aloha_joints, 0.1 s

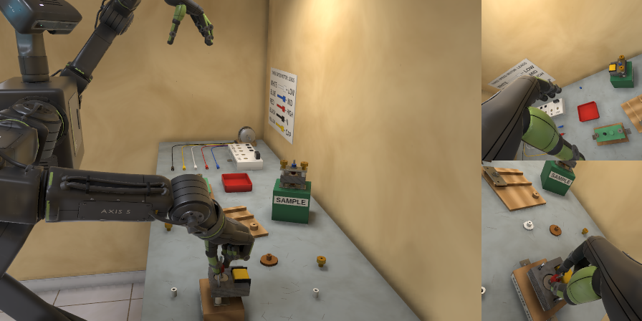R joints 68 97 -79 101 119 -48 -37, 392 -447 100, -3 12 -99, 86 51 4, 2, tips 15 34 125, 16 58 126, 7 44 67, -10 41 60, -22 40 54. L joints 143 19 -90 80 102 -103 68, 423 56 515, 0 0 -100, -99 -14 0, 96, tips 15 12 123, 21 -106 124, 4 -106 125, -13 -107 122, -28 -104 102. Torso joints 427. Base. Camera 234 -1060 530, 28 91 -32, 96 -29 2
[2.502, 0.333, -1.563, 1.393, 1.784, -1.798, 1.186, 1.00, 0.015, 0.012, 0.123, 0.021, -0.106, 0.124, 0.004, -0.106, 0.125, -0.013, -0.107, 0.122, -0.028, -0.104, 0.102, 1.190, 1.688, -1.377, 1.765, 2.076, -0.843, -0.649, 0.02, 0.015, 0.034, 0.125, 0.016, 0.058, 0.126, 0.007, 0.044, 0.067, -0.010, 0.041, 0.060, -0.022, 0.040, 0.054, 0.427, 0.000, 0.000, 0.000]

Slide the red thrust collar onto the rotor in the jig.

[2.502, 0.333, -1.563, 1.394, 1.784, -1.798, 1.186, 1.00, 0.015, 0.012, 0.123, 0.021, -0.106, 0.124, 0.004, -0.106, 0.125, -0.013, -0.107, 0.122, -0.028, -0.104, 0.102, 1.173, 1.683, -1.398, 1.759, 2.086, -0.810, -0.674, 0.00, 0.016, 0.041, 0.124, 0.017, 0.052, 0.124, 0.007, 0.044, 0.067, -0.010, 0.041, 0.059, -0.021, 0.041, 0.054, 0.427, 0.000, 0.000, 0.000]
